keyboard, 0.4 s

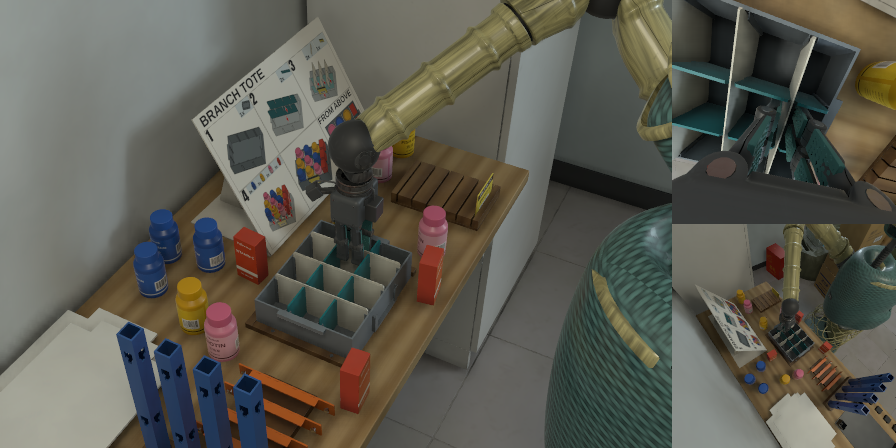R 22 1119 1169, 0 100 -1, 47 0 88, 17. Base. Camera 1187, -1 67 74, 100 1 0

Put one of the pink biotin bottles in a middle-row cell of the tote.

> d1 r32 w7 z9
